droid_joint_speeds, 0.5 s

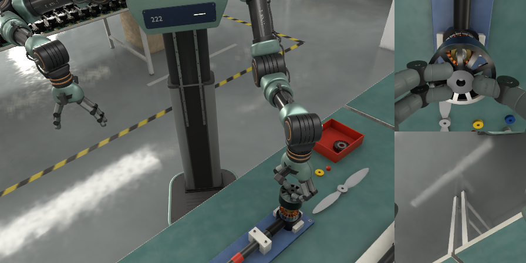R joints -19 80 136 69 -83 -45, 322 -352 294, 0 0 -100, 0 100 0, 126, tips 0 -75 146, 12 74 147, -12 74 147. L joints 27 4 71 4 -98 33, 562 271 149, 0 0 -100, -83 -56 0, 17, tips 0 20 129, 12 -15 131, -12 -14 131. Torso joints 889. Base. Camera 1121 46 868, -77 -3 -64, 4 99 -10

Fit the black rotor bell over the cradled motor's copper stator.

[0.00, -0.01, 0.00, 0.00, -0.01, 0.00, 0.00, 0.000, 0.000, 0.000, 0.000, 0.000, 0.000, 0.000, 0.000, 0.000, -0.01, 0.00, -0.06, 0.00, 0.07, 0.00, 0.98, 0.000, 0.000, 0.000, 0.000, 0.000, 0.000, 0.000, 0.000, 0.000, 0.000, 0.000, 0.000, 0.000]
